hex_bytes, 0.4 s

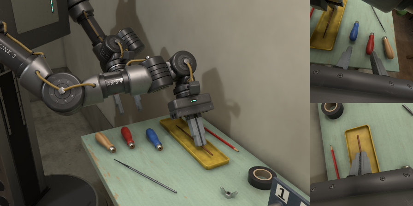R 117 447 694, 24 81 -53, -91 0 -42, 3. L -74 410 812, 30 65 -70, -92 0 -39, 46. Camera 474, 0 43 90, 100 0 0

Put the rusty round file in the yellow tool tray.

7E57FB827800800800FF38008007FF80080080094A
